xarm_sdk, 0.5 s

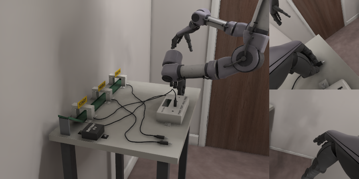R 584 -215 134, 0 0 -100, 100 0 0, 96, tips 15 -12 123, 26 105 124, 5 106 125, -16 106 122, -40 102 103. L 386 170 15, -4 -1 -100, -28 96 1, 6, tips 15 -35 124, 21 -57 126, 5 -55 125, -11 -40 62, -27 -37 56. Base. Camera -185 1342 556, 54 -76 -37, -81 -58 0
right.set_servo_cartesian([584.2, -215.4, 133.6, 180.0, 0.0, 90.0])
right.set_gripper_position(850)
right.move_thumb(15.0, -12.0, 123.1)
right.move_index(25.9, 105.4, 124.4)
right.move_middle(5.0, 106.3, 125.3)
right.move_ring(-16.1, 106.2, 121.7)
right.move_little(-39.7, 102.0, 103.2)
left.set_servo_cartesian([386.1, 169.9, 14.7, 179.7, -2.6, -163.9])
left.set_gripper_position(52)
left.move_thumb(15.1, -35.5, 124.4)
left.move_index(21.3, -57.5, 125.6)
left.move_middle(5.0, -55.1, 124.7)
left.move_ring(-11.4, -40.2, 61.8)
left.move_little(-27.1, -37.5, 56.4)
base.move(0.0, 0.0, 0.0)

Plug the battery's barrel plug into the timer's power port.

right.set_servo_cartesian([583.9, -215.4, 133.4, 180.0, 0.0, 90.0])
left.set_servo_cartesian([385.2, 169.4, 30.1, 179.7, -2.6, -163.9])
left.set_gripper_position(0)
left.move_thumb(17.3, -52.8, 118.5)
left.move_index(20.4, -47.2, 122.2)
left.move_middle(5.0, -48.5, 122.0)
left.move_ring(-11.4, -41.2, 57.2)
left.move_little(-27.1, -38.5, 53.3)
